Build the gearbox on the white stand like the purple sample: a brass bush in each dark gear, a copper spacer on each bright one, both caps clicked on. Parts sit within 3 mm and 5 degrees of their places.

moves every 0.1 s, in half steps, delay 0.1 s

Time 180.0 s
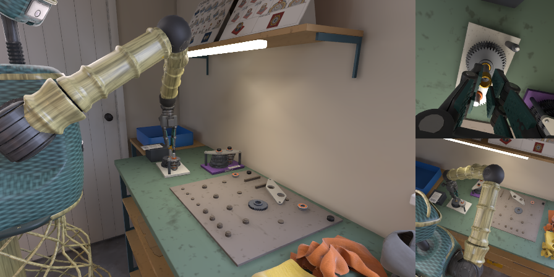C515 R454590567503600493592500540018e474470471

hold
hold
R500504500
R500508500
R500510500
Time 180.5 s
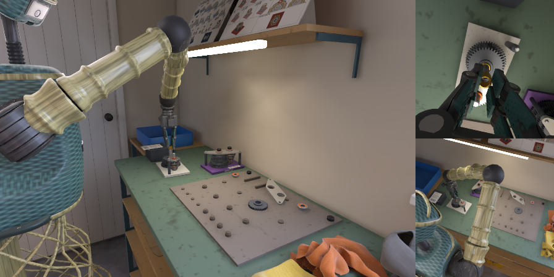C515 R453590568503600493592500540018e474470471

R500510500
R500508500
R500506500
hold
hold
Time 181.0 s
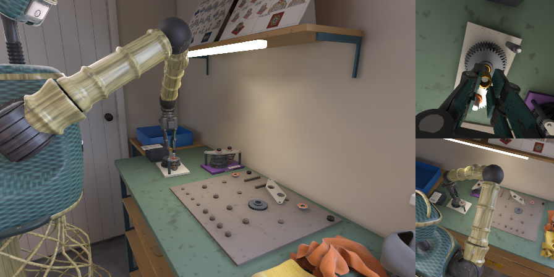C515 R454593568503600493592500540018e474471472

hold
R500516500
R500532500
R498536501
R498528501e506518508
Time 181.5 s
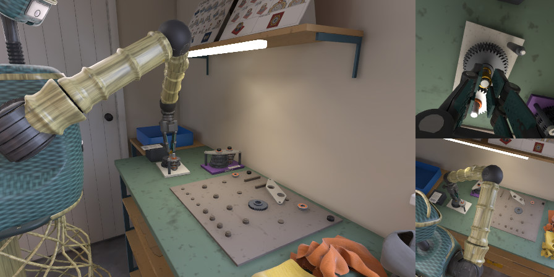C515 R454599568503600493592500540018e474474474

R499520498
R500512500
hold
hold
R500502500500500500511
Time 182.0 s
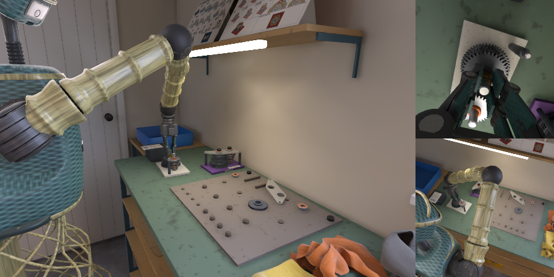C515 R454601568504600493592500540018e475476475

hold
hold
hold
R499496498
R499476498
R500456500
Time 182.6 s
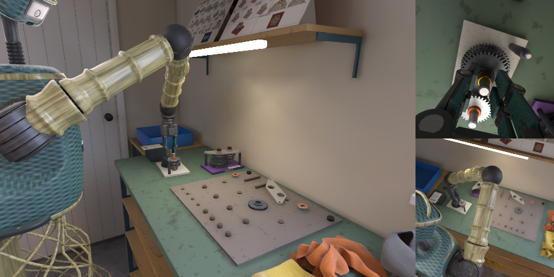C515 R454601567503600493592500540029e474474474

R503442495
R511442488500500500517e503474466
R526462471e517484455
R543484452
R560496435501500502500
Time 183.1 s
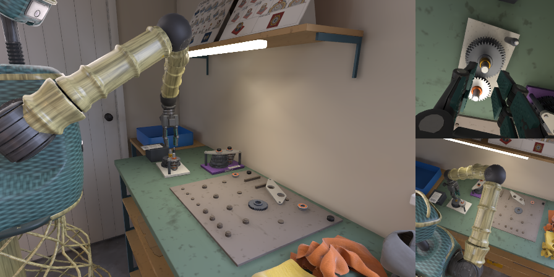C515 R458588563504600493592500540046e477468464

R567500427e536496421
R570502425e537500418
R570504425501500502500e532500419
R570502425e528500418
R569502423e527502419
